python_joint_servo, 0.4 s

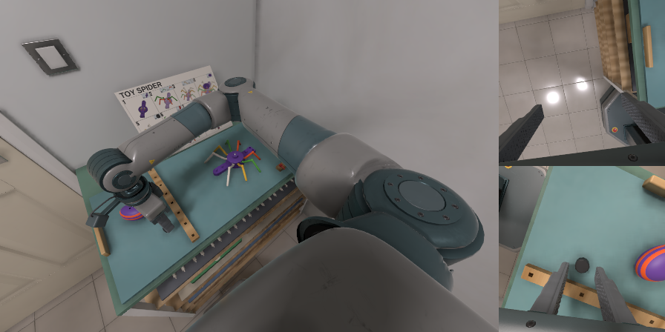R joints 84 15 -94 117 -98 88 -4, 454 17 857, 0 -1 -100, 96 29 0, 43. L joints 94 71 -75 121 101 -105 52, 469 401 1034, 0 0 -100, 0 -100 0, 128. Torso joints 662. Base. Head -39 49. Camera 115 -47 1384, 51 -41 -76, -63 -78 0
right.servo_j([1.474, 0.260, -1.639, 2.041, -1.702, 1.537, -0.077])
right.gripper.move(0.043)
left.servo_j([1.643, 1.236, -1.307, 2.110, 1.764, -1.837, 0.902])
left.gripper.move(0.128)
torso.move(0.662)
base.move(0.000, 0.000, 0.000)
head.move(-0.682, 0.855)

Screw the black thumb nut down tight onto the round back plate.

right.servo_j([1.429, 0.262, -1.670, 2.023, -1.753, 1.510, -0.091])
head.move(-0.679, 0.856)
